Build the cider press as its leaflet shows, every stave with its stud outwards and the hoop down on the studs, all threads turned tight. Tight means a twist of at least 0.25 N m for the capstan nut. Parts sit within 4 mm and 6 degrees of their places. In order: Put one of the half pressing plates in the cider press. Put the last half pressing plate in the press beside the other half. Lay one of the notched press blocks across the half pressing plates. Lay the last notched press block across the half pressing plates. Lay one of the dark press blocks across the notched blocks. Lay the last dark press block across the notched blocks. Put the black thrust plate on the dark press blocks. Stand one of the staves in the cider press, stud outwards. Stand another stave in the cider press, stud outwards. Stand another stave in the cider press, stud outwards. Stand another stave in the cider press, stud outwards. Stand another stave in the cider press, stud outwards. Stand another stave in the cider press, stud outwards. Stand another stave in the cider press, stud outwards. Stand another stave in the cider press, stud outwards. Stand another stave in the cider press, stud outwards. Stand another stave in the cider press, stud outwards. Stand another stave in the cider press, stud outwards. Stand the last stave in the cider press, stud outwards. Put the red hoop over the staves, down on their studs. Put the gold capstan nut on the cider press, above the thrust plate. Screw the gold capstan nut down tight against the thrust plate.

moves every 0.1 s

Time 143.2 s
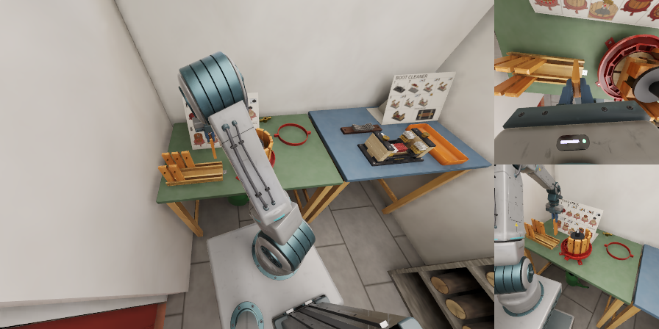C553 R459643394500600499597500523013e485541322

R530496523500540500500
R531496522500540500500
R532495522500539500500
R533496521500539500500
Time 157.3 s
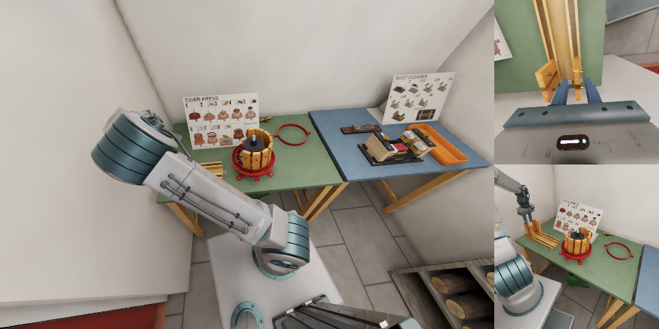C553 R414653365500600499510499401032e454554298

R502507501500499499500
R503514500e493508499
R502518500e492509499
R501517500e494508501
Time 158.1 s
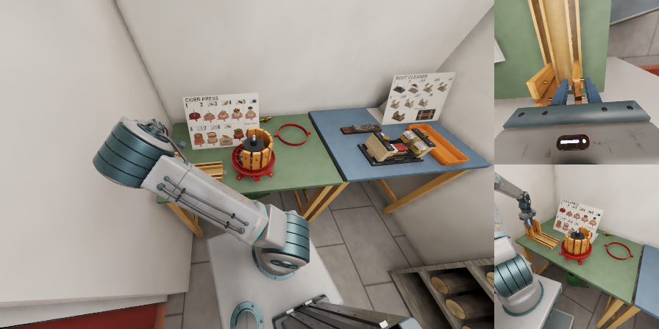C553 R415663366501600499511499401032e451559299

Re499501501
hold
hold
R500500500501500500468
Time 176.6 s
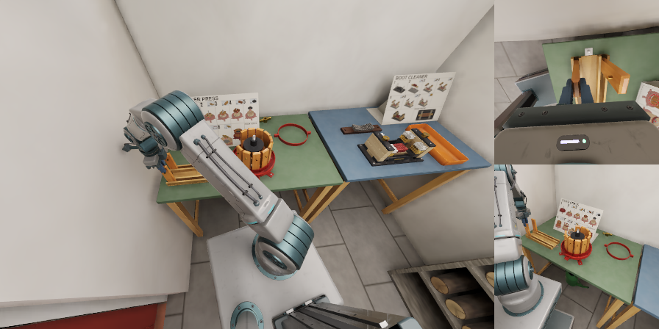C553 R403662364500600499489501599013e463556320

R513464506500505501500
R526467512500512500500
R541474520500524500500
R550482524500535500500
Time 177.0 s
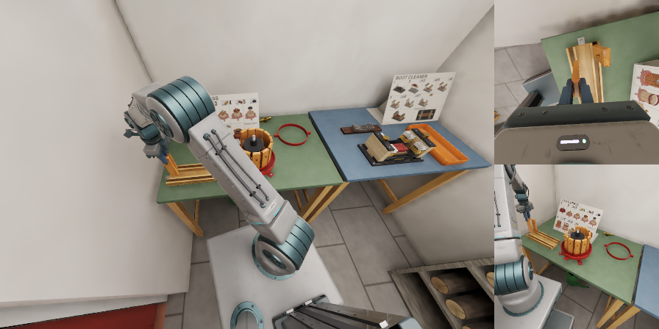C553 R412649368500600499506501600013e471548318

R555489527500541500500
R555492526500543500500
R555493526500543500500e515489498
R555493526500543500500
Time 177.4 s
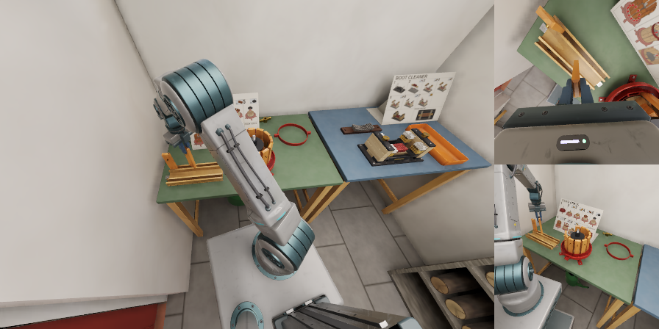C553 R434645379499600500561501579013e480542317

R555493526499542500500
R555493526499542499500
R555493526500542499500
R555493526500542500500
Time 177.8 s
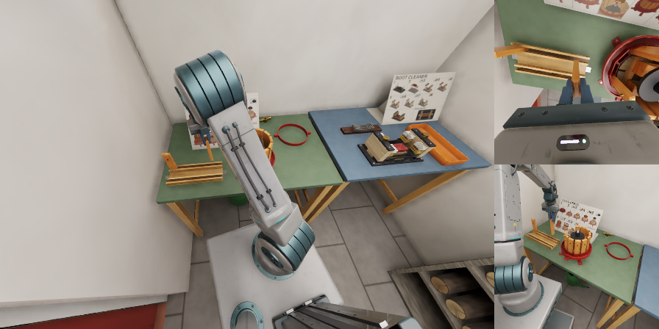C553 R456642389500600499595500530013e485539319

R555493526500542500500
R555493527500541500500
R552495525500535500500
R548498523500527500500
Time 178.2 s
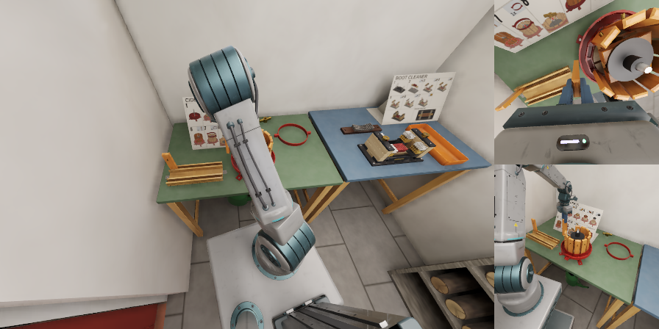C553 R476640399500600499598500480013e490539323

R535505517500516500500e502507513
R520511510500507499500e498507510
R507510503500502499500
hold
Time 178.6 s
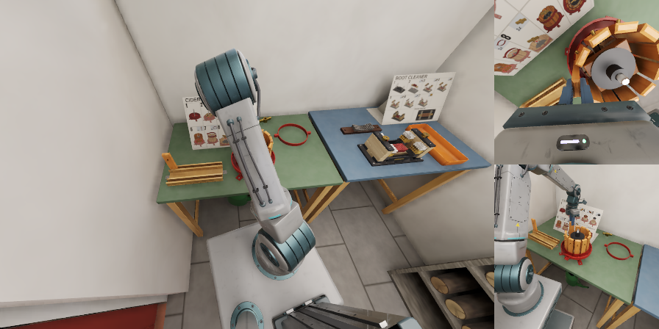C553 R488643404500600499592499460013e491542327

hold
hold
R500506500
R502513500
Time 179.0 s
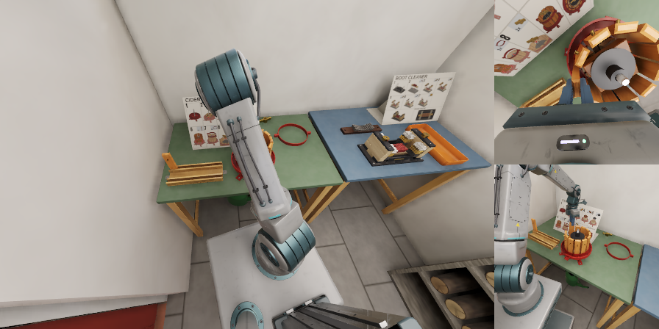C553 R488644405500600499592500460013e490542328

R502518500
R501518500
R500515500
R500512500
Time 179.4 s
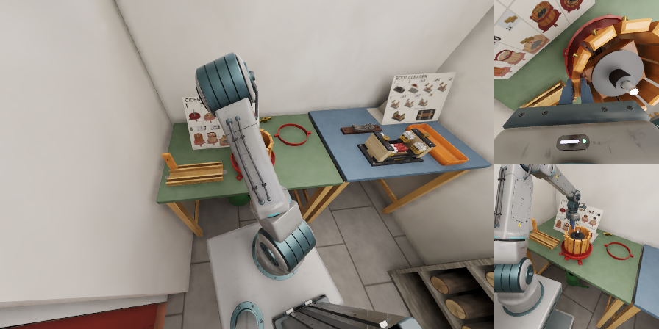C553 R489651404500600499592500460013e489544330

R500507500
hold
hold
R500501500501500501512
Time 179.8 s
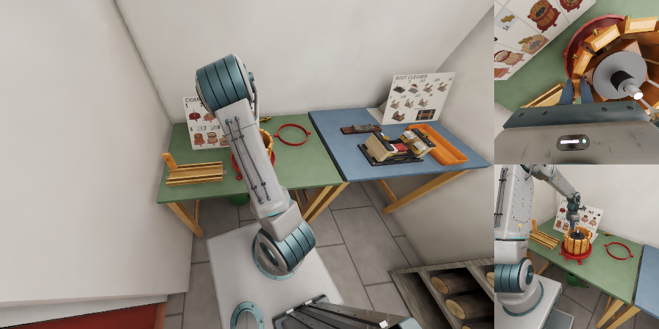C553 R489652404500600499592500460013e489545331

hold
R500500500500500500500
hold
hold
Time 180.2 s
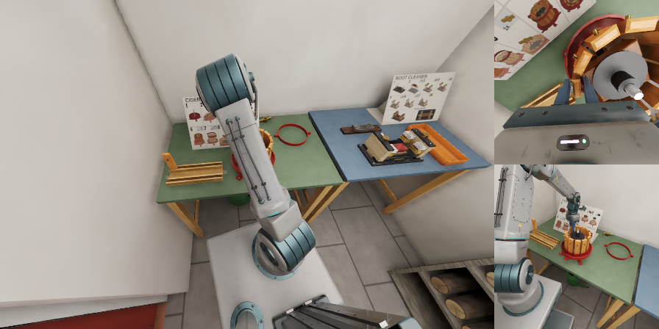C553 R489653404500600500592500460025e489545331

hold
R500487499
R498474499
R490468497500496500500
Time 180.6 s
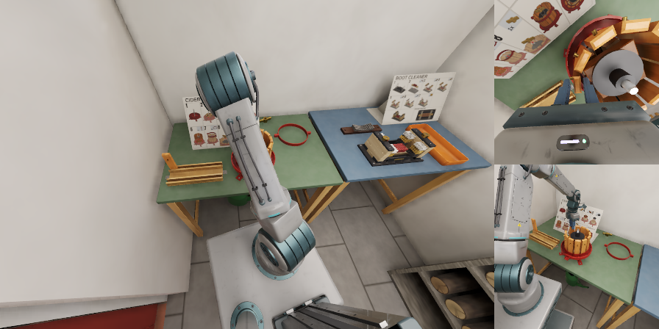C553 R489649404500600500592500460025e490543329

R478472495500490500500
R461484491500478500500
R449494488500468500507
R444503487500461500500
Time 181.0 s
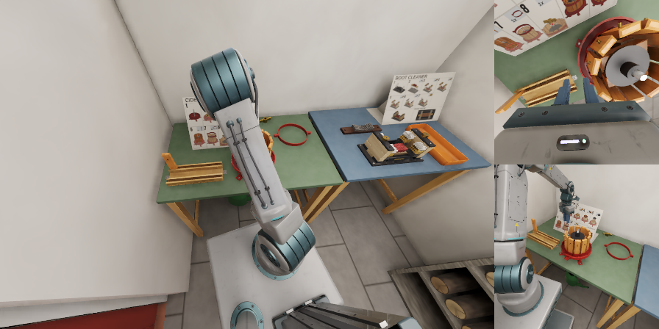C553 R475640401500600500599500487027e489541324

R444507488500458500500
R446509487500458500500
R446509487500458500500e483510501
R445509487500458500500
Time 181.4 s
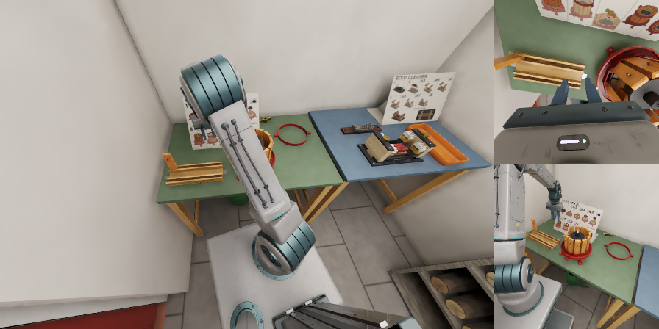C553 R452643396500600500590500544032e483544324

R444510487500458500500
R445510487500458500500
R446510487500458500500
R446510487501458500500
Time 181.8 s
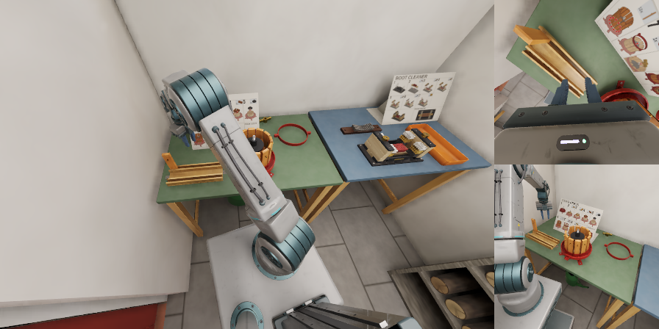C553 R430647391500600499549501587032e476550326

R446509487500459500500
R445509487500463500500
R447509488500468501500
R457508490500479501500
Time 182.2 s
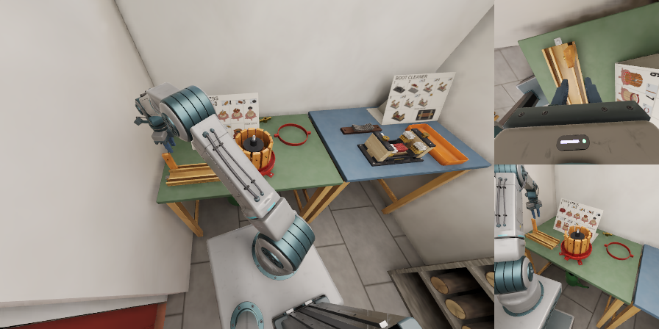C553 R408651386500600499498501600032e467560329

R470505493500490500500
R485503496
R495501498
hold
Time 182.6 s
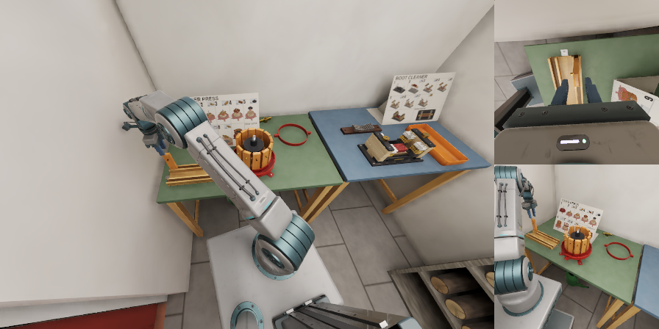C553 R400653384501600499489501599032e463565330

R501499501500500501500
hold
hold
R501507500
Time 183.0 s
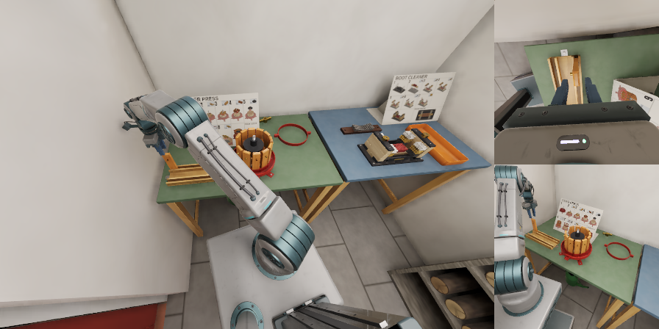C553 R400653384500600499489501599032e463565330

R501515500
R501519500
R500516500
R500514499
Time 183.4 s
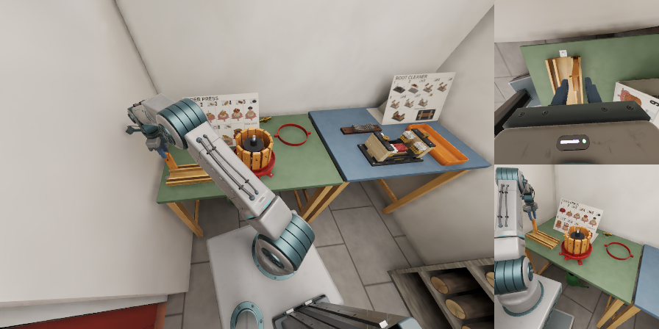C553 R400659384500600499489501599032e462567331

R500512500
R500510500
R500507500
hold
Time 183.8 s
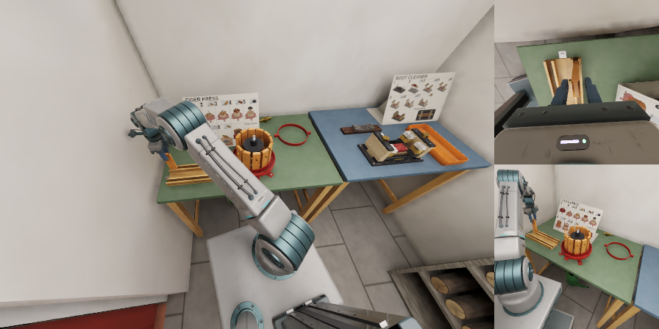C553 R400663384500600499489501599032e461569331

hold
R501500500500500500468
hold
hold
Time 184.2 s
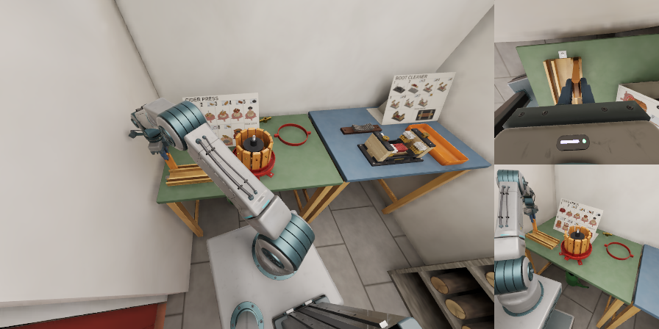C553 R400663384500600499489501599013e461569331

hold
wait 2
R500487500
R502475500500501500500
R513468502500503500500
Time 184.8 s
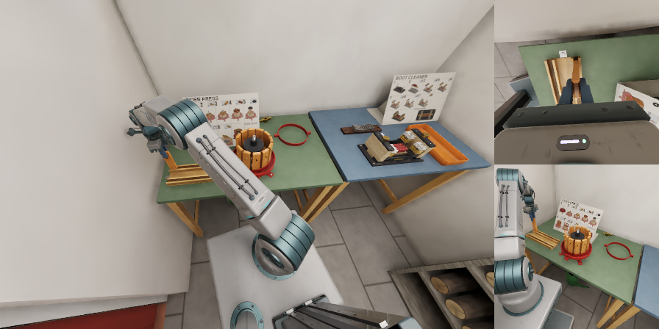C553 R400659384500600499489501599013e462567331

R527472503500507500500
R545479506500518500500e523467490
R558484507500529500500e526465488
R566488508499536500500e528467488
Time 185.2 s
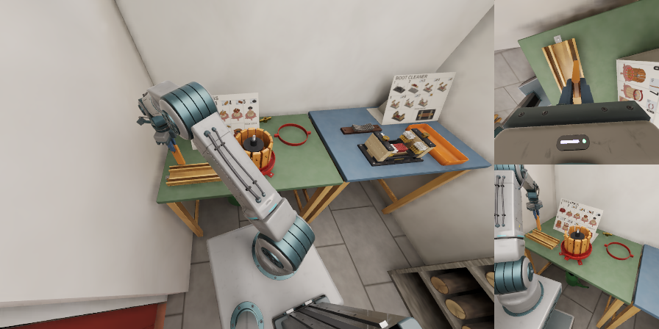C553 R416650386500600500513500599013e471554327

R567489508499539500500
R567489508500540500500
R566489508500540499500
R567489508500540499500
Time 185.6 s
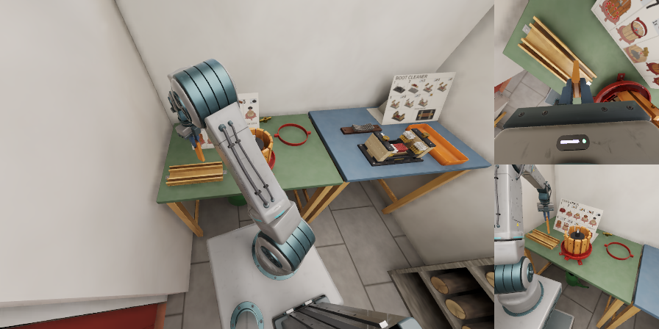C553 R443645389499600500563501577013e482543323

R566490508499540500500
R567489508500540500500
R566489507500538500500
R561491507500531499500
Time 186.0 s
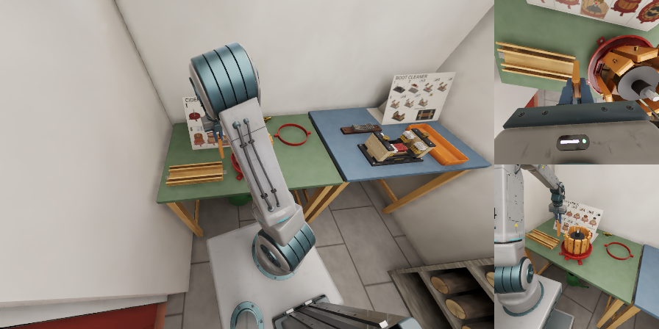C553 R470641392499600500595501531013e492536319

R553495506499522499500
R536504505499511500500
R520510503500504500500
R507509501
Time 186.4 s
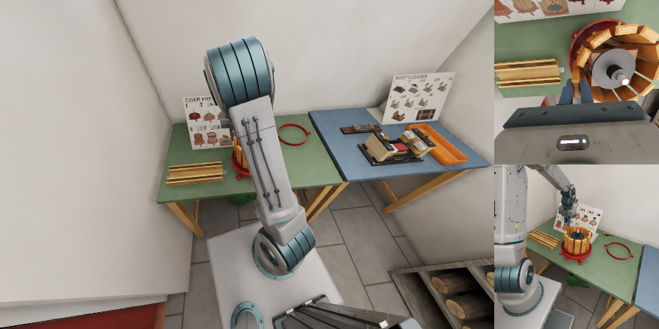C553 R486642394499600499599501511013e496535320

hold
hold
hold
R501507500
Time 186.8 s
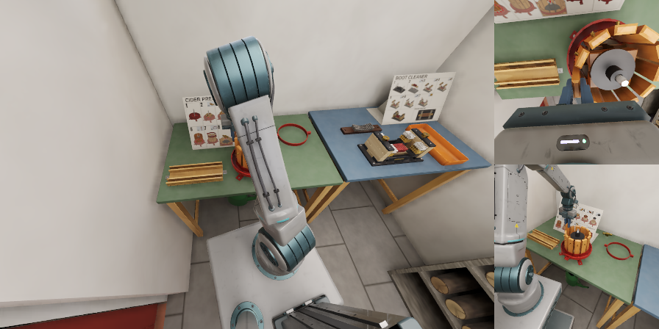C553 R487643394500600500599500511013e496535321

R502514500
R502518500
R501518500
R500516500
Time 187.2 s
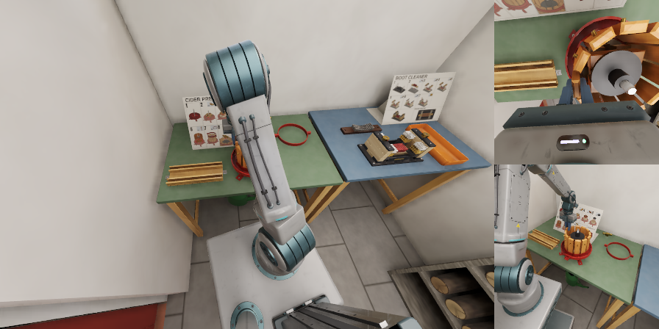C553 R487650394500600499599500511013e495537324

R500513500
R500507500
hold
hold
